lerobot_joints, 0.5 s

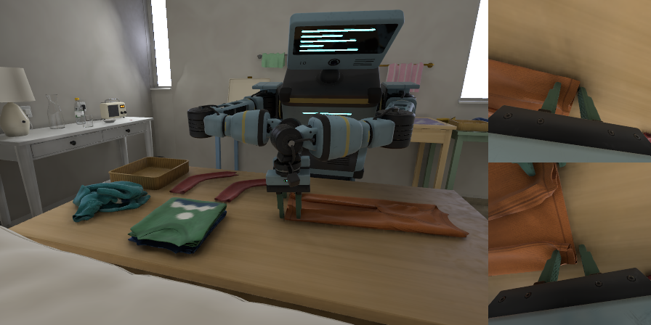R joints 116 33 -91 125 76 -85 88, 412 -82 16, 10 9 -99, 8 -99 -8, 36. L joints 118 -7 -90 58 86 -93 -110, 550 -68 15, -7 8 -99, 8 -99 -8, 34. Torso joints 296. Base. Camera 1246 22 354, -92 -29 -27, -30 95 0
{"right_j1.pos": 116.4, "right_j2.pos": 32.9, "right_j3.pos": -91.2, "right_j4.pos": 125.1, "right_j5.pos": 75.8, "right_j6.pos": -84.6, "right_j7.pos": 88.3, "right_grip.pos": 33, "left_j1.pos": 118.4, "left_j2.pos": -7.2, "left_j3.pos": -90.0, "left_j4.pos": 57.5, "left_j5.pos": 86.4, "left_j6.pos": -93.3, "left_j7.pos": -110.2, "left_grip.pos": 31, "t1.pos": 295.9, "forward.pos": 0.0, "left.pos": 0.0, "turn_left.pos": 0.0}

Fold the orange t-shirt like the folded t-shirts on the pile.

{"right_j1.pos": 116.1, "right_j2.pos": 32.3, "right_j3.pos": -91.4, "right_j4.pos": 124.7, "right_j5.pos": 75.4, "right_j6.pos": -84.5, "right_j7.pos": 88.6, "right_grip.pos": 23, "left_j1.pos": 118.1, "left_j2.pos": -6.6, "left_j3.pos": -90.1, "left_j4.pos": 58.3, "left_j5.pos": 86.2, "left_j6.pos": -93.1, "left_j7.pos": -109.7, "left_grip.pos": 22, "t1.pos": 295.8, "forward.pos": 0.0, "left.pos": 0.1, "turn_left.pos": 0.0}
